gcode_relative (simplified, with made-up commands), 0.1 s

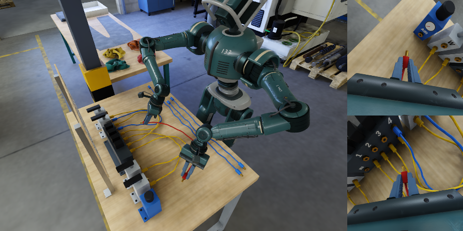R 530 -53 113, 48 -12 -87, -46 -88 -14, 14. L 539 322 113, 50 11 -86, 43 -89 14, 14. Base. Camera 796 648 870, -38 -60 -70, -83 55 -2

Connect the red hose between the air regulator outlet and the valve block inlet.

T1 G91 G1 X12.7 Y19.5 Z-4.3 A0.7 B-0.3 C4.1 S0.0
T2 G91 G1 X11.6 Y1.1 Z-4.5 A-0.6 B-0.1 C-4.0 S0.0
